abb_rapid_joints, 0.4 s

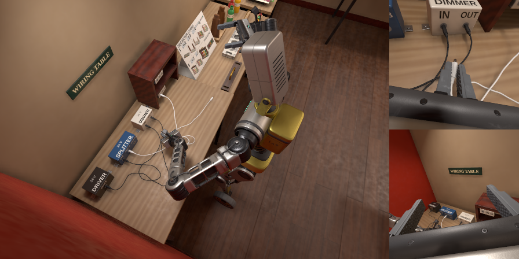R joints 83 51 -14 135 -97 76 39, 340 -126 598, 72 69 -7, 70 -72 2, 110. L joints 67 63 -107 115 -5 -39 -88, 488 216 72, 78 -24 -57, -29 -96 1, 11. Torso joints 464. Base. Camera 27 625 1239, 24 -40 -88, -85 -53 1
T_ROB_R: MoveAbsJ [82.5,50.6,-13.5,134.9,-97.5,76.3,38.9], vmax, fine, tool0;
T_ROB_R: g_MoveTo 110.0;
T_ROB_L: MoveAbsJ [67.4,62.5,-106.9,115.5,-5.3,-38.5,-88.2], vmax, fine, tool0;
T_ROB_L: g_MoveTo 10.6;
Set_torso [464.3];
Set_base [0.0,0.0,0.0];

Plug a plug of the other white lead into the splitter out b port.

T_ROB_L: MoveAbsJ [65.7,61.7,-103.1,102.4,-1.4,-40.9,-82.2], vmax, fine, tool0;
T_ROB_L: g_MoveTo 0.5;
